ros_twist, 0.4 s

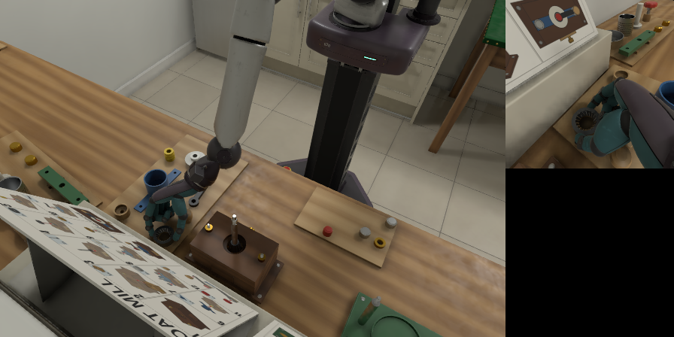R 734 -142 26, 58 22 -79, 35 -94 0, 27, tips 15 17 124, 15 74 125, 6 44 72, -10 40 64, -21 39 58. Base. Camera 1005 242 730, -58 -33 -74, -52 85 3

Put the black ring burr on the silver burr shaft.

twist: {linear: {x: 0.000, y: 0.001, z: 0.034}, angular: {x: 0.00, y: 0.00, z: 0.00}}
gripper: {position: 0.012}
thumb: {thumb_x: 0.000, thumb_y: 0.010, thumb_z: -0.002}
index: {index_x: 0.001, index_y: -0.011, index_z: -0.003}
middle: {middle_x: 0.000, middle_y: 0.000, middle_z: -0.007}
ring: {ring_x: 0.000, ring_y: 0.000, ring_z: -0.007}
little: {little_x: 0.000, little_y: -0.001, little_z: -0.007}
cmd_vel: {linear: {x: 0.000, y: 0.000}, angular: {z: 0.000}}
